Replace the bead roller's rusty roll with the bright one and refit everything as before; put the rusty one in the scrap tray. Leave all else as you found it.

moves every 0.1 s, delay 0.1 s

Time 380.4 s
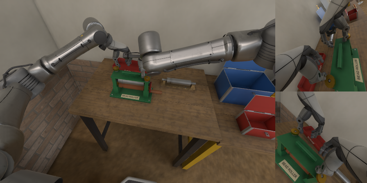C548 R505602377500600500499500600044t514521634i526580635m507581635r489543571e588534319 L478602396500600500411500455037t515473633i525420635m506419635r489419631e395577327 E509547

R499499490 L490500501t497515501
R503499491t500499500 L492500498t498511501
R506499493t501507500 L493499497t500501500
R508499494t501509500 L495499495t501493500
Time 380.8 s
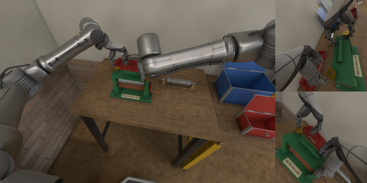C548 R505602374500600500499500600052t512512634i526580635m507581635r489543571e589534320 L474602397500600500411500455053t512489635i525420635m506419635r489419631e393577326 E509547

R510499495 L498499493t502491500
R512499496t501505499 L500499491
R515499497 L501499489t501496500
R517499500t501506499 L503499488
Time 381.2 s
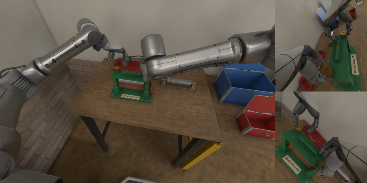C548 R508602372500600500500500600048t513516634i526580635m507581635r489543571e593534319 L473602394500600500411500455045t513481635i525420635m506419635r489419631e391577325 E509547

R516499502t501509499e509498496 L506499487
R513499503t502512499e506498497 L508499487t501496499
R511499504t502513499e507500497 L509499488t501493499
R509499505t502514499e505501498 L509499490t502490499
